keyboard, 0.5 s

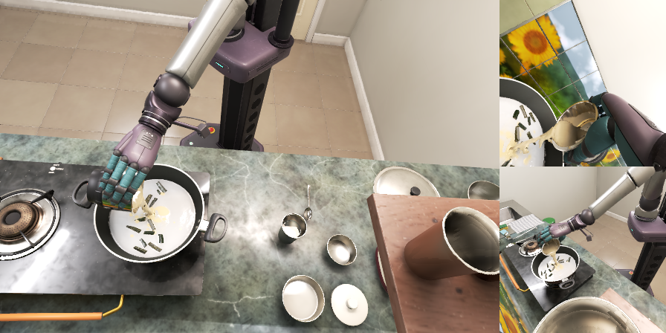R -181 593 284, -46 74 -49, 4 -53 -85, 85, tips 18 -6 125, 20 95 126, 4 93 126, -13 91 122, -28 90 109. Camera 1724, 12 85 52, 99 -14 0

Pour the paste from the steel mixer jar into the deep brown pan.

> d13 r1 i5 q4 j15 x15
